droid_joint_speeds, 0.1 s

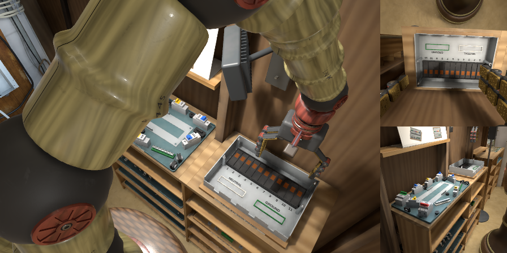R joints 23 11 28 103 0 38 -23, 501 -196 274, 0 0 -100, 0 100 0, 132. Torso joints 375. Base. Camera 54 -190 919, 51 34 -79, 55 -84 -1

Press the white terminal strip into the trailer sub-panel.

[0.00, 0.01, 0.01, 0.00, 0.00, 0.00, 0.00, 0.00, 0.000, 0.000, 0.000, 0.00]
